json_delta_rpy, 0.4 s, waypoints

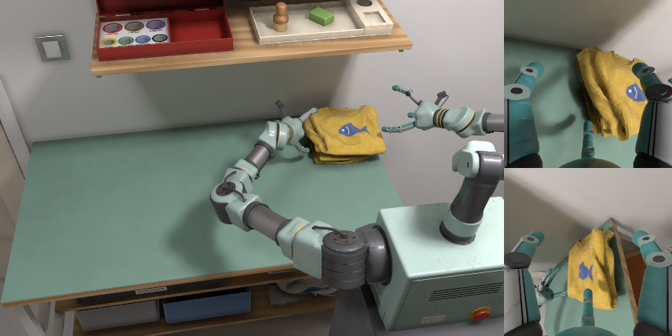R 709 -175 938, 78 50 -38, -36 -14 -92, 140, tips 0 -78 147, 68 39 147, -67 39 147. L 729 148 885, 70 -50 -51, 13 -62 78, 140, tips 0 79 147, 68 -39 147, -67 -38 147. Base. Camera -551 503 1993, 70 -11 -70, -14 -99 1

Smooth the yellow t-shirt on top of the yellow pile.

{"right": {"position": {"x": 0.0, "y": -0.1, "z": -0.1}, "rotation": {"roll": 0.1, "pitch": -0.1, "yaw": -0.1}, "grip": 0.99, "thumb": {"thumb_x": 0.0, "thumb_y": -0.5, "thumb_z": 0.0}, "index": {"index_x": -0.5, "index_y": -0.6, "index_z": -0.1}, "middle": {"middle_x": 0.0, "middle_y": -0.4, "middle_z": -0.1}}, "left": {"position": {"x": 0.3, "y": 7.0, "z": 0.5}, "thumb": {"thumb_x": 0.0, "thumb_y": -0.1, "thumb_z": 0.0}, "index": {"index_x": -0.1, "index_y": 0.0, "index_z": 0.1}, "middle": {"middle_x": -0.5, "middle_y": 0.6, "middle_z": -0.5}}}
